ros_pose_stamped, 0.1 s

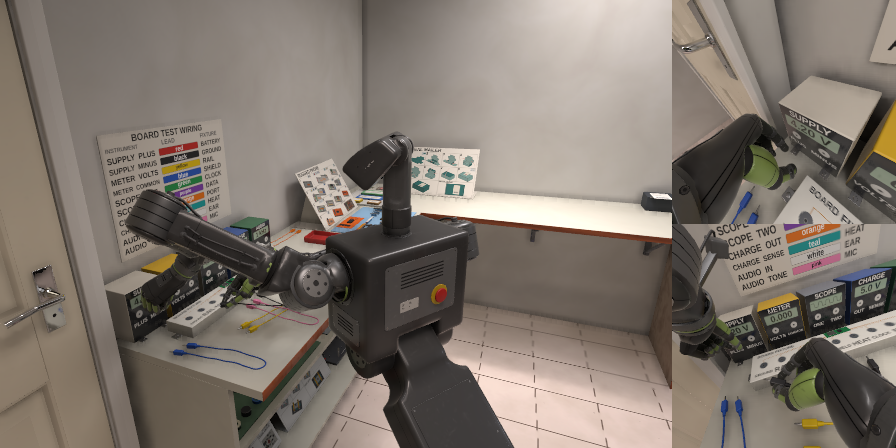R 402 294 85, 0 80 -59, 99 8 9, 2, tips 16 34 124, 16 57 126, 6 45 64, -10 43 57, -22 41 52. L 459 467 96, 41 5 -91, 8 -100 -2, 10, tips 15 -29 125, 15 -65 126, 7 -43 74, -10 -40 66, -21 -39 59. Base. Camera -666 575 665, 81 -49 -32, -52 -85 -2
right_pose: {position: {x: 0.4017, y: 0.2943, z: 0.0849}, orientation: {x: -0.591, y: -0.669, z: -0.336, w: 0.300}}
right_gripper: {position: 0.0016}
right_thumb: {thumb_x: 0.0162, thumb_y: 0.0342, thumb_z: 0.1241}
right_index: {index_x: 0.0159, index_y: 0.0569, index_z: 0.1258}
right_middle: {middle_x: 0.0062, middle_y: 0.0448, middle_z: 0.0637}
right_ring: {ring_x: -0.0099, ring_y: 0.0430, ring_z: 0.0570}
right_little: {little_x: -0.0217, little_y: 0.0412, little_z: 0.0518}
left_pose: {position: {x: 0.4593, y: 0.4675, z: 0.0962}, orientation: {x: -0.977, y: -0.039, z: -0.209, w: 0.017}}
left_gripper: {position: 0.0101}
left_thumb: {thumb_x: 0.0149, thumb_y: -0.0290, thumb_z: 0.1246}
left_index: {index_x: 0.0155, index_y: -0.0650, index_z: 0.1259}
left_middle: {middle_x: 0.0066, middle_y: -0.0433, middle_z: 0.0739}
left_ring: {ring_x: -0.0100, ring_y: -0.0403, ring_z: 0.0660}
left_little: {little_x: -0.0210, little_y: -0.0387, little_z: 0.0594}
base: {forward: 0.0000, left: 0.0000, turn_left: 0.000}

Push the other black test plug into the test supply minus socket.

right_pose: {position: {x: 0.4013, y: 0.2924, z: 0.0859}, orientation: {x: -0.591, y: -0.669, z: -0.336, w: 0.301}}
right_gripper: {position: 0.0000}
right_thumb: {thumb_x: 0.0172, thumb_y: 0.0411, thumb_z: 0.1221}
right_index: {index_x: 0.0170, index_y: 0.0492, index_z: 0.1235}
right_middle: {middle_x: 0.0061, middle_y: 0.0448, middle_z: 0.0636}
right_ring: {ring_x: -0.0100, ring_y: 0.0431, ring_z: 0.0570}
right_little: {little_x: -0.0213, little_y: 0.0420, little_z: 0.0518}
left_pose: {position: {x: 0.4587, y: 0.4655, z: 0.0975}, orientation: {x: -0.977, y: -0.039, z: -0.209, w: 0.018}}
left_gripper: {position: 0.0102}
left_thumb: {thumb_x: 0.0145, thumb_y: -0.0284, thumb_z: 0.1238}
left_index: {index_x: 0.0155, index_y: -0.0647, index_z: 0.1257}
left_middle: {middle_x: 0.0057, middle_y: -0.0439, middle_z: 0.0731}
left_ring: {ring_x: -0.0101, ring_y: -0.0404, ring_z: 0.0654}
left_little: {little_x: -0.0208, little_y: -0.0388, little_z: 0.0590}
base: {forward: 0.0078, left: -0.0217, turn_left: 0.024}
